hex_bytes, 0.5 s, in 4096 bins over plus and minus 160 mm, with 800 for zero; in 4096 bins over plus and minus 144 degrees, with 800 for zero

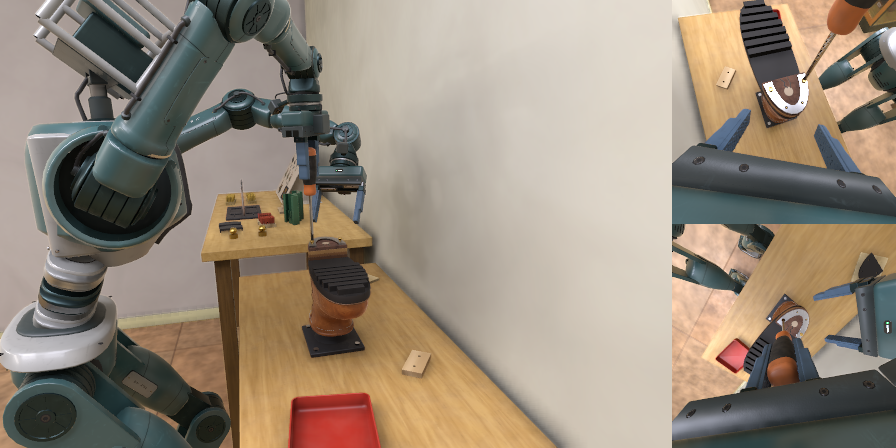R -58 101 893, 1 100 2, 44 -2 90, 27. L -9 214 974, -17 82 -55, -95 0 30, 90. Base. Camera 469, -1 23 97, 100 3 0

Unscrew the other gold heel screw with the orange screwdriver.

7FE7F88217FF80B569FFF8008008008008008002F3800800800
